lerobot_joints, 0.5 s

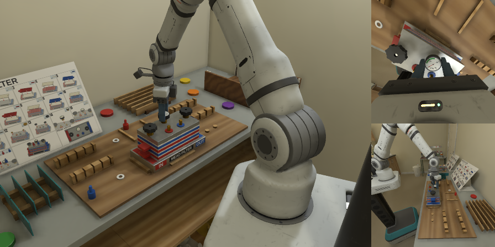R joints 38 39 104 0 37 -51, 484 -327 153, 1 -1 -100, 22 -97 1, 41. Torso joints 589. Base. Camera 55 580 703, 31 -81 -50, -93 -36 1
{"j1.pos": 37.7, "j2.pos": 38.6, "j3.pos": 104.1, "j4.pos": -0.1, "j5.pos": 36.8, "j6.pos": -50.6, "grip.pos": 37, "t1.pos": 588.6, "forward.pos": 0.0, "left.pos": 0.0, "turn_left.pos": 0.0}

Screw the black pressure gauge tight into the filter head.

{"j1.pos": 37.8, "j2.pos": 38.7, "j3.pos": 103.9, "j4.pos": 0.4, "j5.pos": 37.3, "j6.pos": 11.2, "grip.pos": 27, "t1.pos": 588.6, "forward.pos": 0.0, "left.pos": 0.0, "turn_left.pos": 0.0}
